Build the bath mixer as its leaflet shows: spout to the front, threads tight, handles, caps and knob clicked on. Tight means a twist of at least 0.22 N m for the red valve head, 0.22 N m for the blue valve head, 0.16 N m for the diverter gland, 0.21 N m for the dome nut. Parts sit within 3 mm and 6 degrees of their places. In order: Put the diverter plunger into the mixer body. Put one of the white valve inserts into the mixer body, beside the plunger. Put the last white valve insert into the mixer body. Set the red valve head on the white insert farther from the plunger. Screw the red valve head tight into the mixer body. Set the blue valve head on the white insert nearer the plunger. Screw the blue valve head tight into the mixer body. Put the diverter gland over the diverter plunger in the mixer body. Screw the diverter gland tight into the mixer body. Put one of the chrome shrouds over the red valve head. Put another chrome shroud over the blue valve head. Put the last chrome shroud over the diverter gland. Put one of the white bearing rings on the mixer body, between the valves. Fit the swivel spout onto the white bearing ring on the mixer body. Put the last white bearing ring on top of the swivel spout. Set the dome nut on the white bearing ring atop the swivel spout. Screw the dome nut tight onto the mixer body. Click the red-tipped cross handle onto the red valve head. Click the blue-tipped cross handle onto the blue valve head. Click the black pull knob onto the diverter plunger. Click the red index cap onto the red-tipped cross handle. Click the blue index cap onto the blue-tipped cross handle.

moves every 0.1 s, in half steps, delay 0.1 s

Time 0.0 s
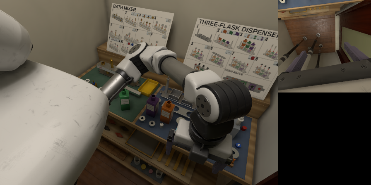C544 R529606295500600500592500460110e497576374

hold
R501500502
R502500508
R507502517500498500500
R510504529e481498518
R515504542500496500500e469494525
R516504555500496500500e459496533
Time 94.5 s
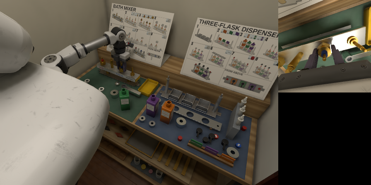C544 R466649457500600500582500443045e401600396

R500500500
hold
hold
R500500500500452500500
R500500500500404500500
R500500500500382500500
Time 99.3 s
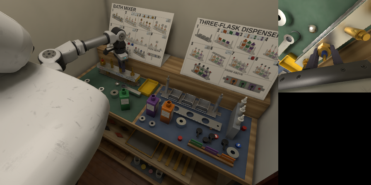C544 R466649457500600500468500595034e401594395

R499500498503622501500
R499500498503622501500
R499500498502620499500
R499500498502620499500
R499500498502622499500
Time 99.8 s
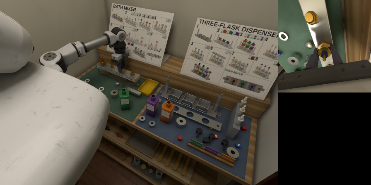C544 R466649457500600499561501579034e401596395

R499500498502622499500
R499500498502620499500
R500500500502620499500
R500500500502622499500
R500500500501614497514
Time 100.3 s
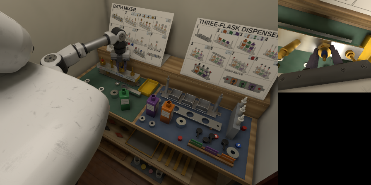C544 R466650457499600499596501471034e401599396

R500500500501572497500
hold
R502500499501504497500
hold
R500500500
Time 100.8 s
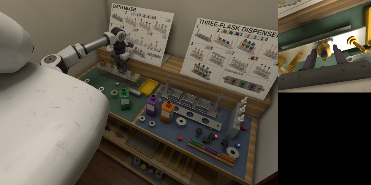C544 R466650457500600500582500442048e401600396

R500500500500500500500
hold
hold
R500500500500452500500
R500500500500402500500
R500500500500382500500
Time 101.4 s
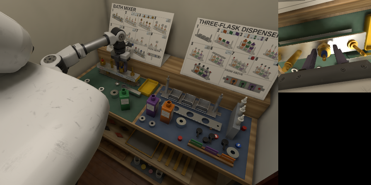C544 R466650457500600500593500463048e401600396

R500498500500382500500
R500498500499380498500
R500500500499380498500e500498500
R500502500500380500500
R501500502500380500500
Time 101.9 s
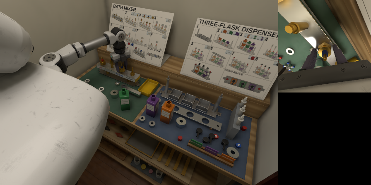C544 R466649457500600500576500565048e401598395

R500500500499380498500
R500500500499382498500
R498500501500382500500
R500500500500380500500
R500500500500380500500
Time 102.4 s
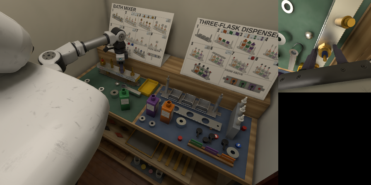C544 R466650457500600500467500594048e401594395

R498500501500380500500
R500498500499380498500
R500500500499380498500
R498500501500382500500
R500500500500382500500
